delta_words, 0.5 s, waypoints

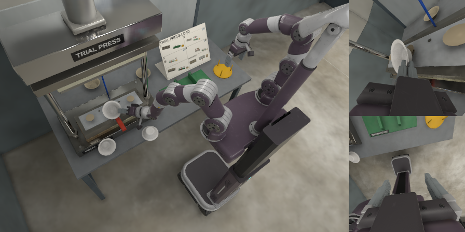R 396 942 946, 0 100 0, 82 0 57, 94. L -238 1208 755, -88 39 26, 46 81 35, 8. Base. Camera 2209, 6 85 52, 100 -7 0

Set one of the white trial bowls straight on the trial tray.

R right 0 L left 5 up 18 away 5 tipnear 6 cw 5 tipright 1 close 8 B500500500
